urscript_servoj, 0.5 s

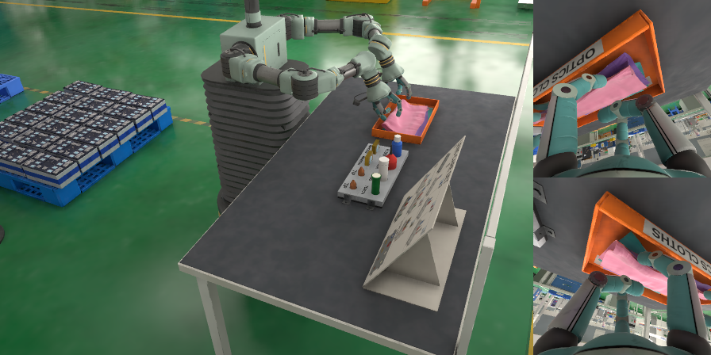R joints 90 20 -90 87 -145 95 131, 641 -67 62, 46 0 -89, 0 100 0, 44, tips 0 23 116, 29 17 147, -29 17 147. L joints 88 28 -87 91 -145 95 126, 641 125 62, 46 0 -89, 0 100 0, 46, tips 0 -26 111, 29 -17 147, -29 -17 146. Torso joints 253. Base. Camera 1060 -1712 990, -43 69 -58, 88 47 -9
servoj([1.5682, 0.3447, -1.5767, 1.5238, -2.5240, 1.6647, 2.2917]) # right
rq_move(175) # right
set_thumb([0.000, 0.023, 0.116]) # right
set_index([0.029, 0.017, 0.147]) # right
set_middle([-0.029, 0.017, 0.147]) # right
servoj([1.5375, 0.4835, -1.5267, 1.5930, -2.5333, 1.6642, 2.2069]) # left
rq_move(172) # left
set_thumb([0.000, -0.026, 0.111]) # left
set_index([0.029, -0.017, 0.147]) # left
set_middle([-0.029, -0.017, 0.146]) # left
set_torso([0.253])
set_base([0.000, 0.000, 0.0000])

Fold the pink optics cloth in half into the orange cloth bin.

servoj([1.6736, 0.3454, -1.5469, 1.4974, -2.4154, 1.7557, 2.1971]) # right
set_index([0.030, 0.017, 0.147]) # right
set_middle([-0.030, 0.017, 0.147]) # right
servoj([1.6527, 0.4743, -1.5110, 1.5593, -2.4281, 1.7707, 2.1096]) # left
set_thumb([0.000, -0.026, 0.110]) # left
set_index([0.029, -0.016, 0.146]) # left
set_middle([-0.030, -0.017, 0.146]) # left
